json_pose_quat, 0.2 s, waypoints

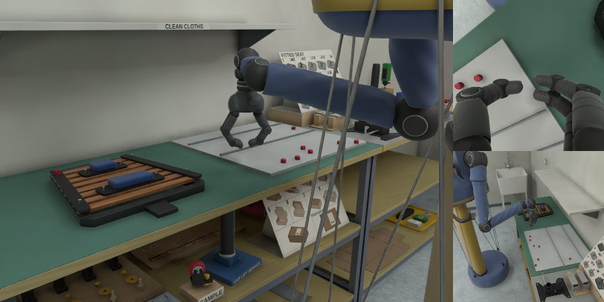R 431 -471 839, 1 1 -100, 90 44 1, 18, tips 0 -21 158, 15 19 160, -15 19 160. Base. Camera 82 763 1199, 30 -91 -28, -95 -32 0
{"arm": {"position": [0.431, -0.471, 0.839], "rotation": [0.002, 0.528, 0.849, 0.006], "gripper": 0.018, "thumb": [0.000, -0.021, 0.158], "index": [0.015, 0.019, 0.160], "middle": [-0.015, 0.019, 0.160]}, "base": [0.000, 0.000, 0.000]}

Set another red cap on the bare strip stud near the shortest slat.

{"arm": {"position": [0.389, -0.500, 0.837], "rotation": [0.001, 0.534, 0.846, 0.002], "thumb": [0.000, -0.022, 0.159], "index": [0.015, 0.020, 0.160], "middle": [-0.015, 0.020, 0.160]}}
